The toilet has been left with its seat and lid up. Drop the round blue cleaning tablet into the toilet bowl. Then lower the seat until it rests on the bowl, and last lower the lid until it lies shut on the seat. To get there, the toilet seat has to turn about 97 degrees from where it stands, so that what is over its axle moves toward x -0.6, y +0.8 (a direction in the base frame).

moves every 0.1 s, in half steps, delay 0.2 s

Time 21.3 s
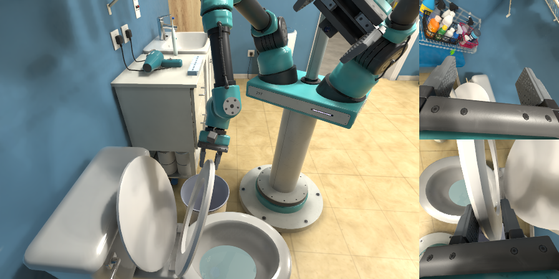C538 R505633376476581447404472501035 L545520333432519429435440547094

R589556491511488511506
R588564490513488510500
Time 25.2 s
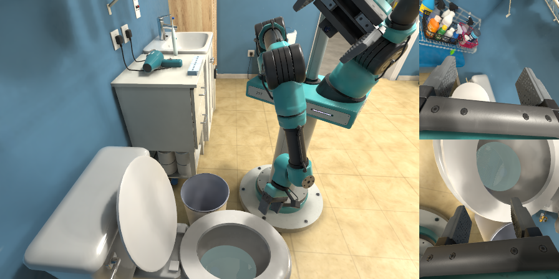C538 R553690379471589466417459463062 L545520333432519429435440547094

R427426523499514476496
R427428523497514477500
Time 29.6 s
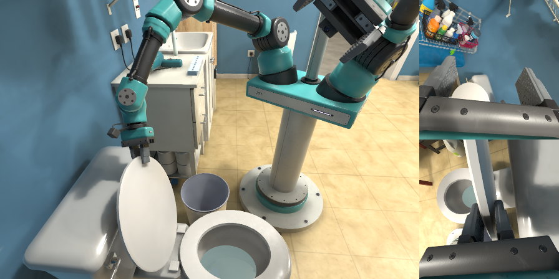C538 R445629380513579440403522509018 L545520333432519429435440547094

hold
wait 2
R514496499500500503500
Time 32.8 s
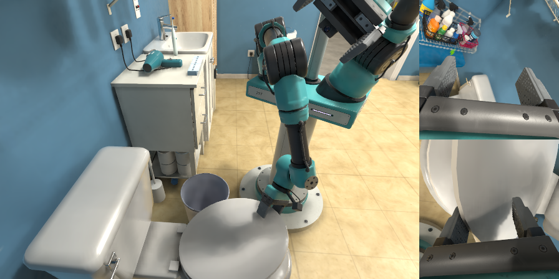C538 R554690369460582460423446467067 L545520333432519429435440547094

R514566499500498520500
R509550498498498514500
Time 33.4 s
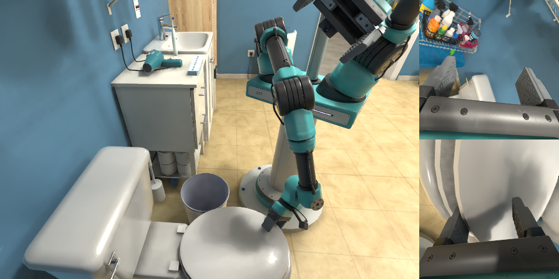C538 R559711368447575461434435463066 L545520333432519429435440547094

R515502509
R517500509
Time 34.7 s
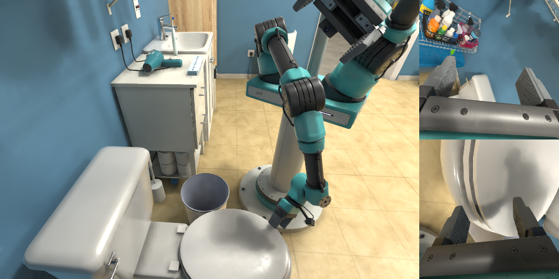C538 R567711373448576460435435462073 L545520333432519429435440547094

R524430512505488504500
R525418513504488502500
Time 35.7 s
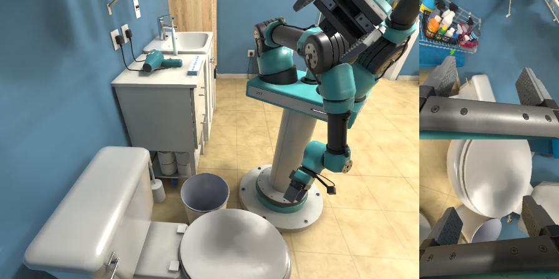C538 R577677378452575454445434448094 L545520333432519429435440547094

R500502500500500500500
hold
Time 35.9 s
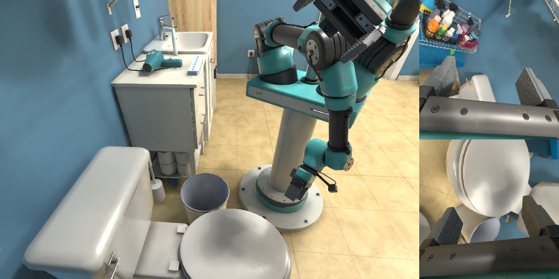C538 R577675378452575455446434447094 L545520333432519429435440547094

R500500500
hold
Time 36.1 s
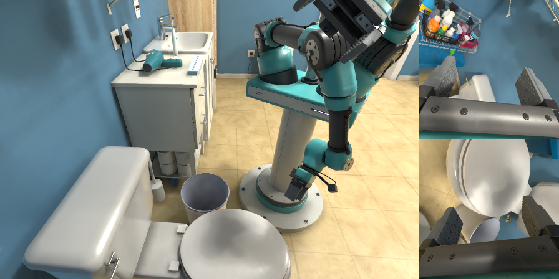C538 R577675378452575455446434448094 L545520333432519429435440547094

hold
hold
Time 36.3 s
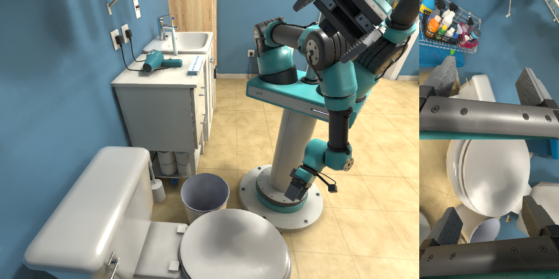C538 R577675378452575455446434448094 L545520333432519429435440547094

hold
hold
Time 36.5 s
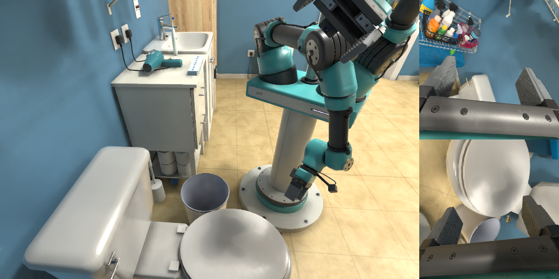C538 R577675378452575455446434448094 L545520333432519429435440547094

hold
hold
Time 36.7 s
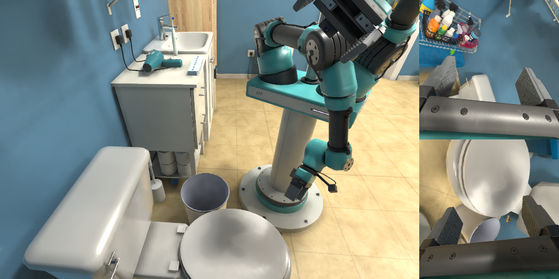C538 R577675378452575455446434448094 L545520333432519429435440547094

done
